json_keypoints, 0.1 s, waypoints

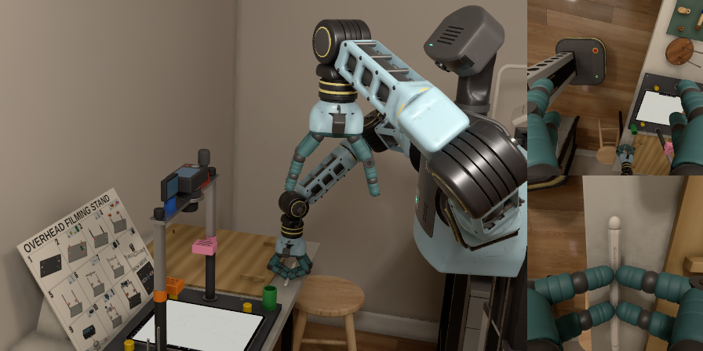R 385 -418 17, 1 1 -100, 99 -13 1, 0, tips 19 -8 108, 19 8 108, -19 8 108, -19 -8 108. L 312 234 512, 0 0 -100, 100 0 0, 112, tips 19 66 131, 19 -66 131, -19 -66 131, -19 66 131. Base. Camera 354 1218 820, 7 -95 -29, -100 -8 4
{"right": {"points": [383.9, -419.0, 137.1, 374.9, -416.6, 17.0, 395.0, -419.2, 17.2], "thumb": [18.7, -8.3, 108.0], "index": [18.6, 8.2, 108.1], "middle": [-18.6, 8.0, 108.0], "ring": [-18.6, -8.4, 107.9]}, "left": {"points": [312.6, 234.1, 632.4, 378.1, 233.9, 512.2, 246.4, 233.9, 512.6], "thumb": [18.6, 66.1, 131.0], "index": [18.6, -66.1, 131.0], "middle": [-18.6, -66.1, 131.0], "ring": [-18.6, 66.1, 131.0]}, "base": [0.0, 0.0, 0.000]}

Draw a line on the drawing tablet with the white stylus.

{"right": {"points": [400.5, -357.7, 185.2, 393.1, -338.9, 66.4, 413.7, -341.9, 66.5], "thumb": [18.7, -5.3, 107.0], "index": [18.6, 4.2, 106.1], "middle": [-18.6, 5.0, 105.9], "ring": [-18.6, -4.4, 105.9]}, "left": {"points": [312.4, 235.1, 632.4, 378.1, 234.3, 512.3, 246.4, 235.5, 512.5]}}
